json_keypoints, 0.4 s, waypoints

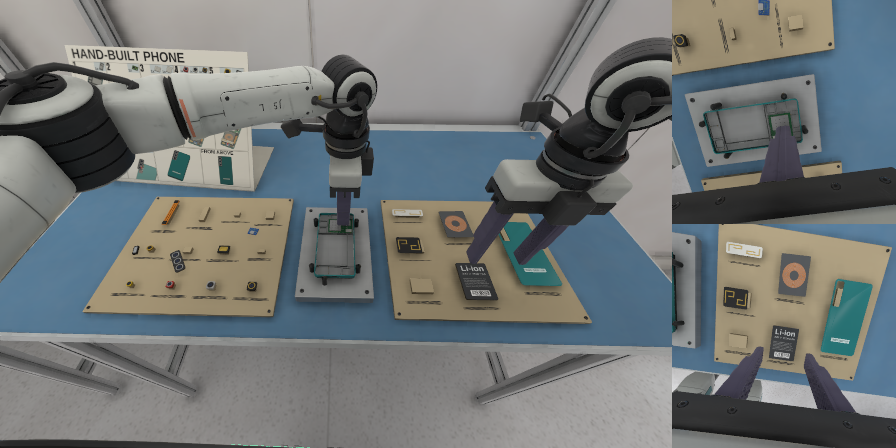R 400 -248 98, 0 1 -100, 1 -100 -1, 66. L 515 0 46, 0 0 -100, 100 1 0, 0. Base. Head 2 50. Camera 148 2 458, 65 2 -76, 3 -100 0
{"right": {"points": [400.6, -249.0, 218.1, 399.6, -205.1, 98.3, 400.8, -291.3, 97.8]}, "left": {"points": [515.1, 0.1, 166.0, 524.6, 0.6, 46.0, 504.6, 0.4, 46.1]}, "base": [0.0, 0.0, 0.000], "head": [0.035, 0.865]}

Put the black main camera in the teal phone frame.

{"right": {"points": [400.0, -248.8, 219.2, 399.1, -205.0, 99.4, 400.3, -291.1, 98.9]}, "left": {"points": [420.7, 107.6, 183.5, 443.4, 108.3, 63.5, 397.4, 107.7, 63.6]}, "base": [-0.1, 0.1, 0.001]}
